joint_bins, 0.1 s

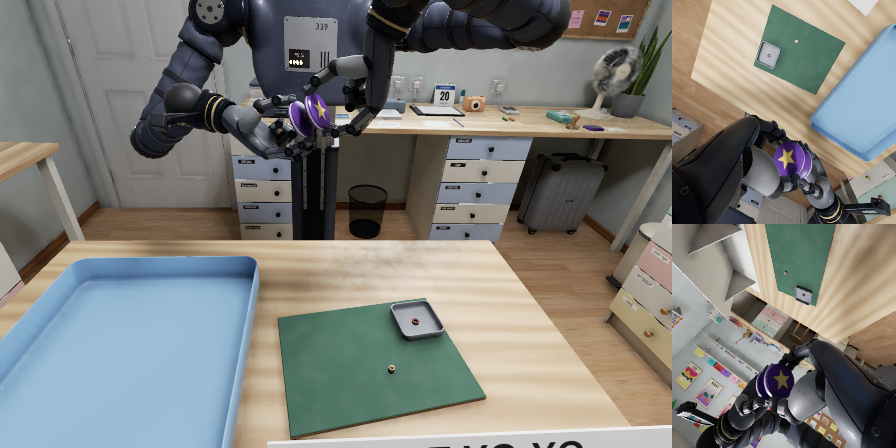R joints 21 31 -28 121 -97 45 -36, 483 2 352, 26 83 49, 18 46 -87, 48, tips 15 18 123, 23 83 128, 7 80 125, -10 43 56, -22 42 51. L joints 95 35 -82 92 115 -88 137, 496 40 372, -26 -83 -50, -4 -51 86, 47, tips 16 -16 124, 23 -78 126, 5 -77 125, -9 -40 59, -21 -40 54. Torso joints 771. Base. Camera 1038 56 504, -85 2 -52, 0 100 4

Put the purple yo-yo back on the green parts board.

135 125 129 112 161 148 135 89 128 128 128 128 128 128 128 128 128 128 128 128 128 128 128 125 135 131 141 114 141 113 85 128 128 128 128 128 128 128 128 128 128 128 128 128 128 128 128 128 128 128
